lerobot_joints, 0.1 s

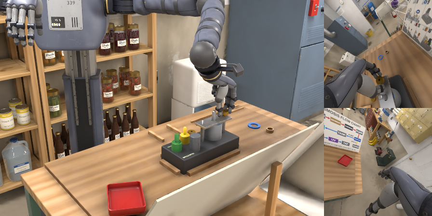R joints 113 21 -87 105 -103 91 -96, 507 -5 1224, 0 0 -100, 100 0 0, 96, tips 15 -12 123, 21 106 124, 4 106 125, -13 107 122, -28 104 102. L joints 94 62 -111 79 78 -106 152, 465 530 981, 0 0 -100, 72 -69 0, 24, tips 16 -27 124, 24 -66 126, 6 -65 125, -10 -42 57, -22 -41 51. Torso joints 763. Base. Camera 1510 294 1445, -92 4 -40, 4 100 0
{"right_j1.pos": 112.7, "right_j2.pos": 21.2, "right_j3.pos": -87.4, "right_j4.pos": 105.3, "right_j5.pos": -103.4, "right_j6.pos": 91.0, "right_j7.pos": -96.4, "right_grip.pos": 100, "right_thumb_x.pos": 15.0, "right_thumb_y.pos": -12.1, "right_thumb_z.pos": 123.1, "right_index_x.pos": 21.1, "right_index_y.pos": 105.7, "right_index_z.pos": 124.2, "right_middle_x.pos": 4.0, "right_middle_y.pos": 106.3, "right_middle_z.pos": 125.3, "right_ring_x.pos": -12.5, "right_ring_y.pos": 106.7, "right_ring_z.pos": 121.6, "right_little_x.pos": -28.1, "right_little_y.pos": 104.4, "right_little_z.pos": 102.2, "left_j1.pos": 93.6, "left_j2.pos": 62.3, "left_j3.pos": -111.3, "left_j4.pos": 79.5, "left_j5.pos": 78.1, "left_j6.pos": -105.7, "left_j7.pos": 152.2, "left_grip.pos": 25, "left_thumb_x.pos": 15.5, "left_thumb_y.pos": -26.9, "left_thumb_z.pos": 124.3, "left_index_x.pos": 23.5, "left_index_y.pos": -65.7, "left_index_z.pos": 125.6, "left_middle_x.pos": 5.6, "left_middle_y.pos": -65.4, "left_middle_z.pos": 124.8, "left_ring_x.pos": -10.3, "left_ring_y.pos": -42.0, "left_ring_z.pos": 56.5, "left_little_x.pos": -21.6, "left_little_y.pos": -40.9, "left_little_z.pos": 51.3, "t1.pos": 763.4, "forward.pos": 0.0, "left.pos": 0.0, "turn_left.pos": 0.0}

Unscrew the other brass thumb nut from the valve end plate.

{"right_j1.pos": 112.8, "right_j2.pos": 21.2, "right_j3.pos": -87.3, "right_j4.pos": 105.4, "right_j5.pos": -103.4, "right_j6.pos": 91.1, "right_j7.pos": -96.3, "right_grip.pos": 100, "right_thumb_x.pos": 14.9, "right_thumb_y.pos": -12.0, "right_thumb_z.pos": 123.1, "right_index_x.pos": 21.1, "right_index_y.pos": 105.6, "right_index_z.pos": 124.2, "right_middle_x.pos": 3.9, "right_middle_y.pos": 106.3, "right_middle_z.pos": 125.3, "right_ring_x.pos": -12.6, "right_ring_y.pos": 106.7, "right_ring_z.pos": 121.6, "right_little_x.pos": -28.2, "right_little_y.pos": 104.3, "right_little_z.pos": 102.2, "left_j1.pos": 97.5, "left_j2.pos": 67.6, "left_j3.pos": -115.4, "left_j4.pos": 91.4, "left_j5.pos": 67.3, "left_j6.pos": -99.1, "left_j7.pos": 137.9, "left_grip.pos": 27, "left_thumb_x.pos": 15.5, "left_thumb_y.pos": -26.0, "left_thumb_z.pos": 124.4, "left_index_x.pos": 23.5, "left_index_y.pos": -66.2, "left_index_z.pos": 125.5, "left_middle_x.pos": 5.6, "left_middle_y.pos": -67.1, "left_middle_z.pos": 125.0, "left_ring_x.pos": -10.0, "left_ring_y.pos": -41.9, "left_ring_z.pos": 56.5, "left_little_x.pos": -21.1, "left_little_y.pos": -40.9, "left_little_z.pos": 51.1, "t1.pos": 763.5, "forward.pos": 0.0, "left.pos": 0.0, "turn_left.pos": 0.0}
